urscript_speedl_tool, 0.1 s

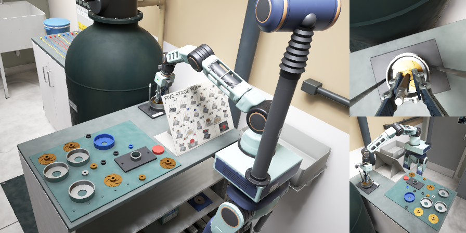R -15 902 1560, -15 97 18, 78 0 63, 23. Base. Camera 974, 5 55 84, 100 -8 0

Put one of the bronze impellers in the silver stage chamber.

speedl(in_tool([0.000, 0.000, 0.000, 0.00, 0.00, 0.00]), a=5)
rq_move(184)
set_base([0.000, 0.000, 0.00])
